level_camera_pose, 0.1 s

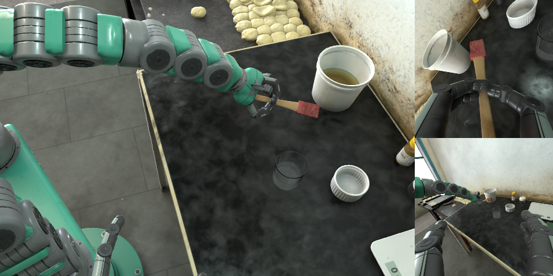R -67 556 159, 51 29 81, 82 14 -56, 126, tips 0 -75 146, 12 74 147, -12 74 147. L 187 799 637, 70 71 13, -39 52 -76, 2, tips 0 12 131, 12 1 127, -12 -15 132. Camera 929, 1 84 55, 100 -1 0
R483639290551529581582514444126t500500500i500500500m500500500 L547700409570571513461552424002t500500500i500500500m500500500

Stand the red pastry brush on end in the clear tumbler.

L547695407570570514452560436000t500487491i500503498m500517490
